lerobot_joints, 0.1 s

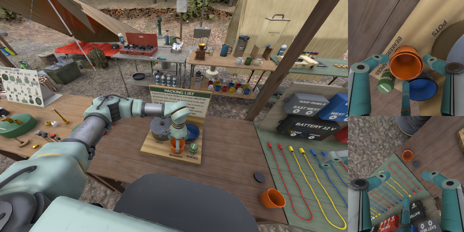R joints 144 -9 121 127 32 59 57, 312 -411 347, 0 0 -100, 94 34 0, 77, tips 0 -47 147, 41 24 146, -40 23 146. L joints 75 24 -92 102 -137 103 117, 460 76 101, 0 0 -100, 34 94 0, 83, tips 0 49 146, 43 -24 147, -43 -25 146. Torso joints 415. Base. Head 13 45. Camera 106 17 672, 69 15 -71, 22 -98 0
{"right_j1.pos": 143.7, "right_j2.pos": -9.1, "right_j3.pos": 121.1, "right_j4.pos": 126.5, "right_j5.pos": 32.3, "right_j6.pos": 59.3, "right_j7.pos": 57.4, "right_grip.pos": 54, "right_thumb_x.pos": 0.0, "right_thumb_y.pos": -46.8, "right_thumb_z.pos": 146.7, "right_index_x.pos": 40.6, "right_index_y.pos": 23.5, "right_index_z.pos": 146.4, "right_middle_x.pos": -40.1, "right_middle_y.pos": 23.3, "right_middle_z.pos": 146.3, "left_j1.pos": 75.5, "left_j2.pos": 24.5, "left_j3.pos": -92.2, "left_j4.pos": 102.3, "left_j5.pos": -136.8, "left_j6.pos": 102.6, "left_j7.pos": 117.0, "left_grip.pos": 58, "left_thumb_x.pos": 0.0, "left_thumb_y.pos": 49.3, "left_thumb_z.pos": 146.2, "left_index_x.pos": 43.1, "left_index_y.pos": -24.5, "left_index_z.pos": 146.5, "left_middle_x.pos": -42.7, "left_middle_y.pos": -25.0, "left_middle_z.pos": 146.1, "t1.pos": 414.8, "forward.pos": 0.0, "left.pos": 0.0, "turn_left.pos": 0.0, "pan.pos": 12.6, "tilt.pos": 45.1}

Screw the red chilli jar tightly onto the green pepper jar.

{"right_j1.pos": 143.7, "right_j2.pos": -9.1, "right_j3.pos": 121.1, "right_j4.pos": 126.5, "right_j5.pos": 32.3, "right_j6.pos": 59.3, "right_j7.pos": 57.4, "right_grip.pos": 55, "right_thumb_x.pos": 0.0, "right_thumb_y.pos": -47.1, "right_thumb_z.pos": 146.7, "right_index_x.pos": 41.3, "right_index_y.pos": 23.3, "right_index_z.pos": 146.4, "right_middle_x.pos": -40.5, "right_middle_y.pos": 23.4, "right_middle_z.pos": 146.3, "left_j1.pos": 77.5, "left_j2.pos": 25.3, "left_j3.pos": -91.4, "left_j4.pos": 103.7, "left_j5.pos": -135.4, "left_j6.pos": 104.3, "left_j7.pos": 117.0, "left_grip.pos": 50, "left_thumb_x.pos": 0.0, "left_thumb_y.pos": 40.3, "left_thumb_z.pos": 146.2, "left_index_x.pos": 36.1, "left_index_y.pos": -20.5, "left_index_z.pos": 146.5, "left_middle_x.pos": -35.7, "left_middle_y.pos": -20.0, "left_middle_z.pos": 146.1, "t1.pos": 414.8, "forward.pos": -0.1, "left.pos": 0.0, "turn_left.pos": 0.0, "pan.pos": 12.4, "tilt.pos": 45.1}
